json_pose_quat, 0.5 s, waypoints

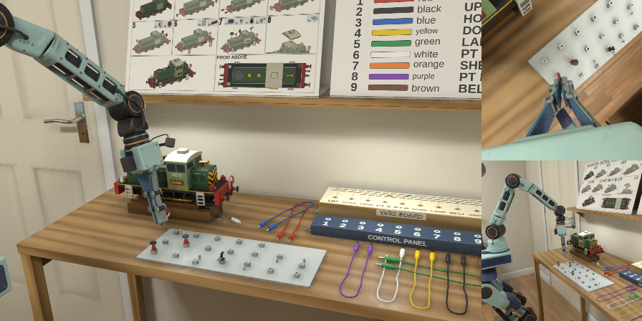R 406 -284 884, -7 -26 -96, -37 -89 27, 3. Base. Camera -535 -928 1376, 87 38 -31, 39 -92 -5
{"arm": {"position": [0.406, -0.284, 0.884], "rotation": [0.137, 0.971, -0.194, -0.010], "gripper": 0.003}, "base": [0.000, 0.000, 0.000]}

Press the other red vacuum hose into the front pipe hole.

{"arm": {"position": [0.468, -0.135, 0.899], "rotation": [0.257, 0.874, -0.378, 0.165], "gripper": 0.000}}
